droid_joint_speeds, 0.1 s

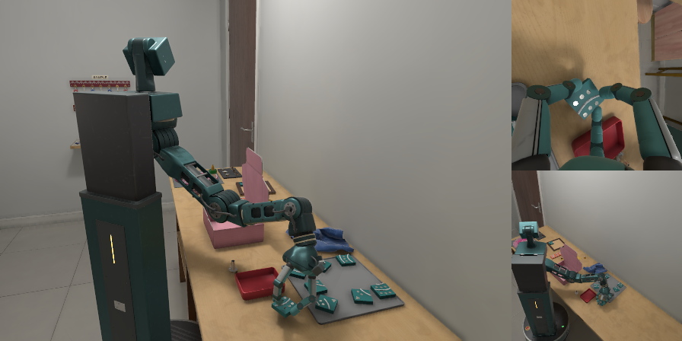R joints 102 55 56 -19 -80 151, -158 -553 858, -53 26 -81, 1 95 30, 39, tips 0 -35 152, 11 7 145, -31 18 152. Torso joints 542. Base. Camera -824 -759 1420, 88 38 -29, 40 -92 2

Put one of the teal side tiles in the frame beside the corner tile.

[-0.09, 0.12, 0.02, 0.01, -0.20, -0.02, 0.84, 0.000, 0.000, 0.000, 0.000, 0.000, 0.000, 0.000, 0.000, 0.000, 0.001, 0.000, 0.000, 0.00]
